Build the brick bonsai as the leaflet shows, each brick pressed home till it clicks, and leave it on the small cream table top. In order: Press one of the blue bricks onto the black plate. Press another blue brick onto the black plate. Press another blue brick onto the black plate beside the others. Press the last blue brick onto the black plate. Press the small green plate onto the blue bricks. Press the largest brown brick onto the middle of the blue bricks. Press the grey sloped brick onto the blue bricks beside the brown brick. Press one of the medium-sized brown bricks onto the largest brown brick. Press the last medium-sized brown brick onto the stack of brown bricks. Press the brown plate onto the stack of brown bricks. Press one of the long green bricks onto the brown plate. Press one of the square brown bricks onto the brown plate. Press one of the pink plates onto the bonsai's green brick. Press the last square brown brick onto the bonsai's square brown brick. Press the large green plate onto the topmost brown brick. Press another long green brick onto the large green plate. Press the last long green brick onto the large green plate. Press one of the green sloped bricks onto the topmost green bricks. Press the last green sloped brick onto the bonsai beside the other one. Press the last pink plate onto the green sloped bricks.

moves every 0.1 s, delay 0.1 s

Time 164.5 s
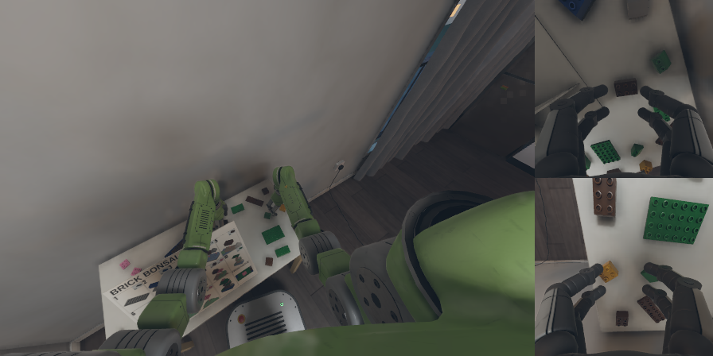C554 R515711358499600500416499446057t519464647i518536647m482536647r482464647e535636285 L446707340500600501495499600044t518530646i518470646m482470646r482530646e448636263

L483497501501499500500t500494499i500508499m500508499r500492499
L467495502502496501500t500498500i500502500m500502500r500498500
L454495502503494501500t500501500i500499500m500499500r500501500
L448497502504491501500
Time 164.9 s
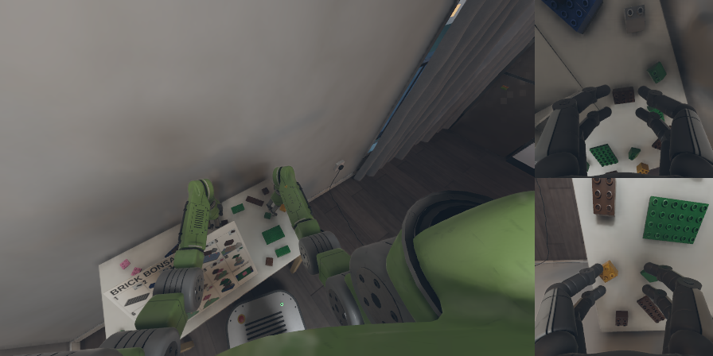C554 R514711358499600500416499446057t519464647i518536647m482536647r482464647e535636284 L436706341499600503492497600037t518527646i518474646m482474646r482526646e443636262

L450501502503490500500
L462507502502491500500
L475511501501493501500
L486512499500496501500
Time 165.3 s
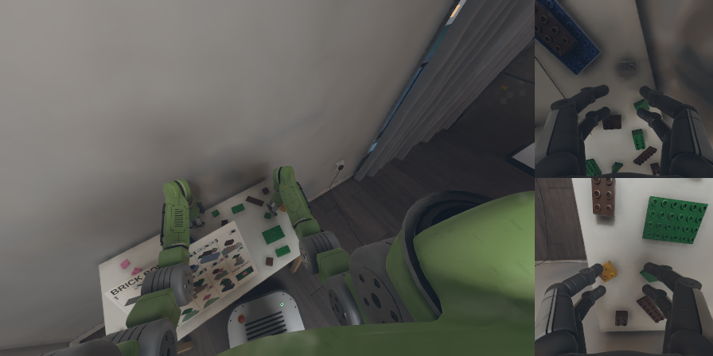C554 R515711358499600500416499446057t519464647i518536647m482536647r482464647e536636285 L418708342499600506479494597042t518529646i518471646m482472646r482529646e438635265

L494509500
L499507499500499500500
L500504499
hold
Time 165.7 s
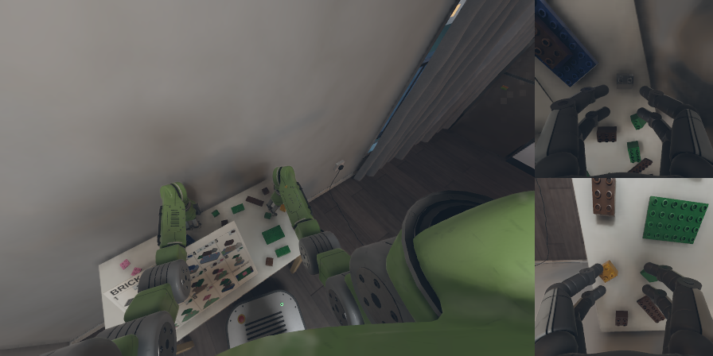C554 R514711358499600500416499446057t519464647i518536647m482536647r482464647e535636284 L415711342499600506476494597042t518529646i518471646m482471646r482529646e437635266

hold
hold
L501506501499500500500
L501512502498500500500
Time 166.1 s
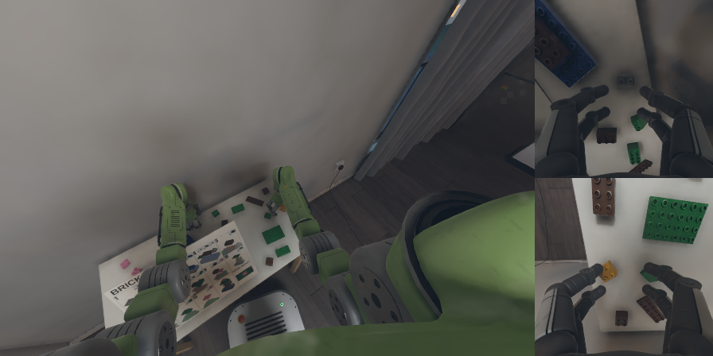C554 R514711358499600500416499446057t519464647i518536647m482536647r482464647e535636285 L415713343499600505476495597042t518529646i518471646m482471646r482529646e437635267

L501516503497499499500
L500518502497499499500
L500517501
L500514500499500500500
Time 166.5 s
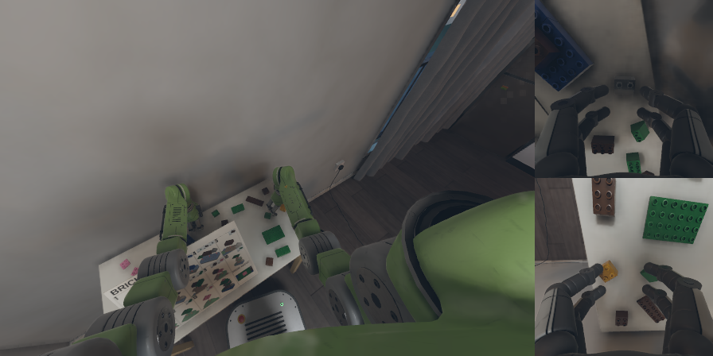C554 R515711358499600500416499446057t519464647i518536647m482536647r482464647e535636284 L415721344500600501475499597042t518529646i518471646m482471646r482529646e435633272

L501507499499500500500
hold
hold
hold
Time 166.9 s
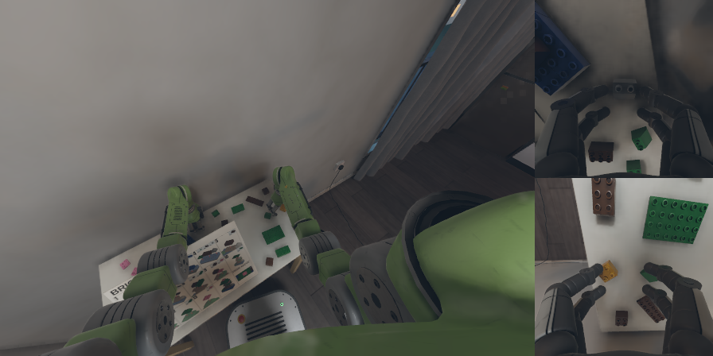C554 R515711358499600500416499446057t519464647i518536647m482536647r482464647e535636284 L415723344500600500475500597042t518529646i518471646m482471646r482529646e435632274

L500500499t500498500i500502500m500502500r500498500
Lt500492500i500508500m500508500r500493500
L500500499t500489500i500511500m500511500r500489500
Lt500489500i500511500m500511500r500489500
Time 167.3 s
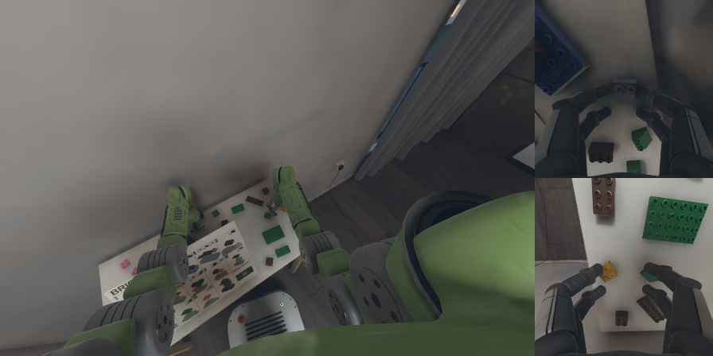C554 R515711358499600500416499446057t519464647i518536647m482536647r482464647e535636284 L415723344500600500475500597030t518523646i518476646m482477646r482523646e435632274

hold
Lt500490496i500516494m500512495r500488495
Lt500480490i500531485m500525487r500475487
Lt500472484i500542475m500533478r500467479
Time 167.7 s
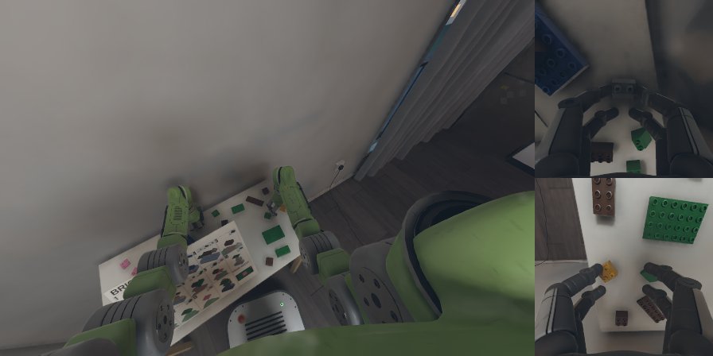C554 R514711358499600500416499446057t519464647i518536647m482536647r482464647e535636284 L415723344500600500475500597026t518521647i518479646m482492642r482508642e435632274

Li500540477m500525484r500476485
Lt500469485i500542476m500524486r500476486
hold
L500499499i500543476
hold
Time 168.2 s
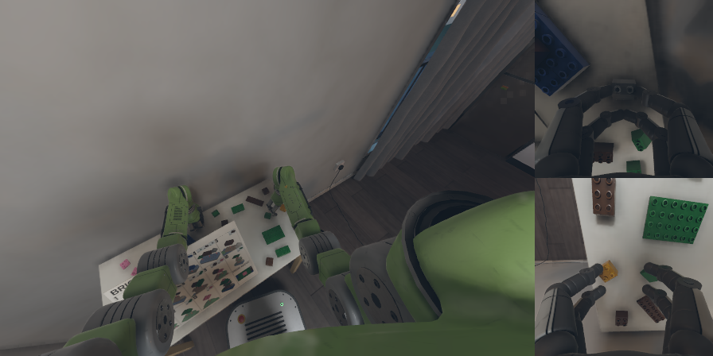C554 R515711358499600500416499446057t519464647i518536647m482536647r482464647e535636284 L415723344500600500475500597024t518519646i518479646m482495641r482505641e435632274

hold
L500493499
L500485499500499500500
L498474495500493500500
L494467491500486500500
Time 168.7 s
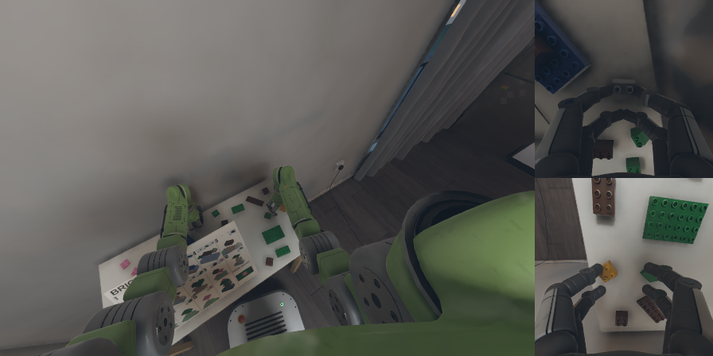C554 R515711358499600500416499446057t519464647i518536647m482536647r482464647e535636284 L415719343500600500473500596024t518519646i518479646m482495641r482505641e435633271

L490467485500478500500
L487470481500471500500
L484476477499468500500
L482480475499468499500
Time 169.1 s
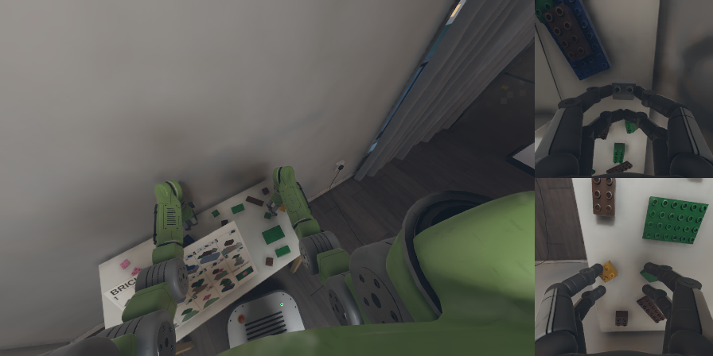C554 R514711358499600500416499446057t519464647i518536647m482536647r482464647e535636285 L410706338500600501442499581024t518519646i518479646m482495641r482505641e435635263

L481484474499472499500
L481487475499477500500
L484490478499486500500
L488492483500494500500
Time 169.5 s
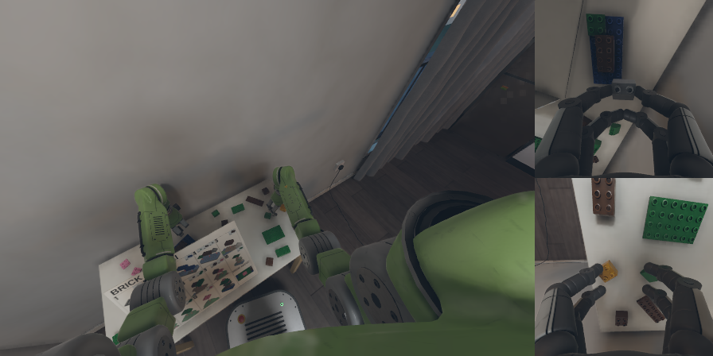C554 R515711358499600500416499446057t519464647i518536647m482536647r482464647e535636285 L402699327500600500416500554024t518519646i518479646m482495641r482505641e435637256

L493496490
L498498496
L500499499499500500500
hold
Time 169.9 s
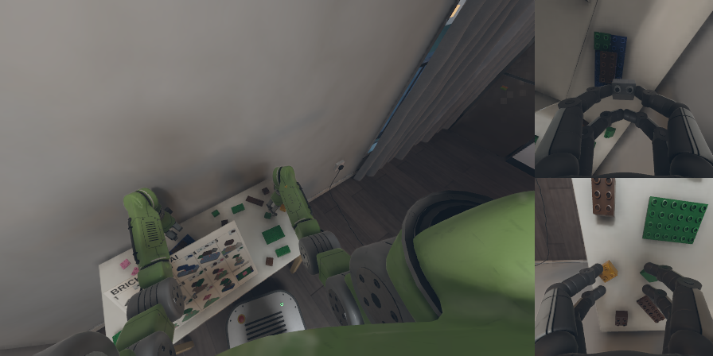C554 R515711359499600500416499446057t519464647i518536647m482536647r482464647e535636285 L399698324500600501414500552024t518519646i518479646m482495641r482505641e434637255

L501500499
B499499500
B492494500
B480485499
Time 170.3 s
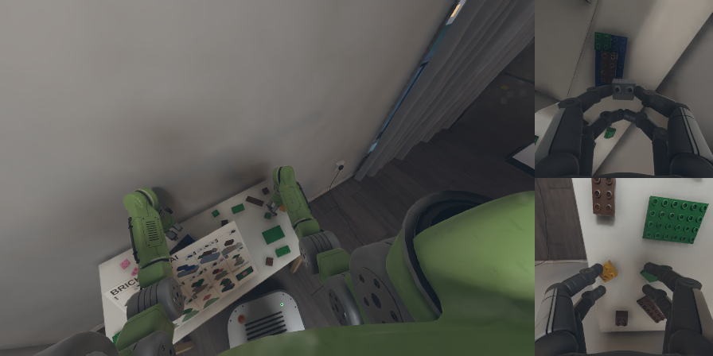C554 R515711358499600500416499446057t519464647i518536647m482536647r482464647e536636284 L400698324501600500414501552024t518519646i518479646m482495641r482505641e436637254

B470478499
B467476498
B473480499
B485489499
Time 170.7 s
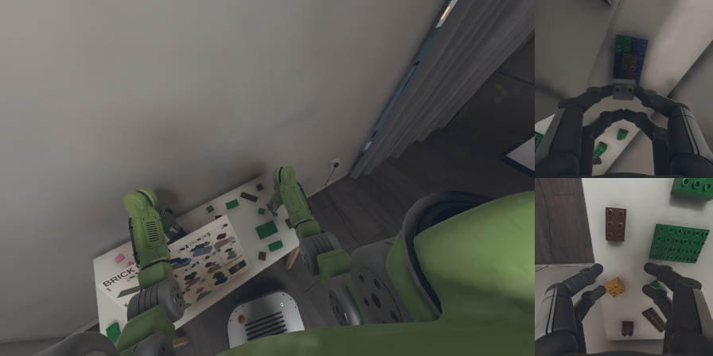C554 R515711358499600500416499446057t519464647i518536647m482536647r482464647e537637283 L400698323500600500415500552024t518519646i518479646m482495641r482505641e436637253

hold
hold
hold
hold
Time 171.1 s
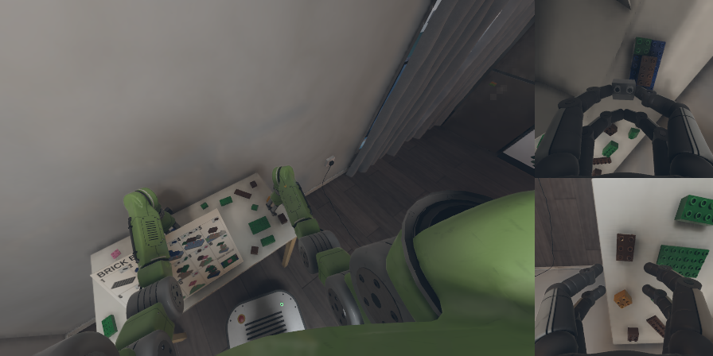C554 R514711359499600500416499446057t519464647i518536647m482536647r482464647e535636285 L399698324501600500414501552024t518519646i518479646m482495641r482505641e434637255

hold
hold
hold
hold
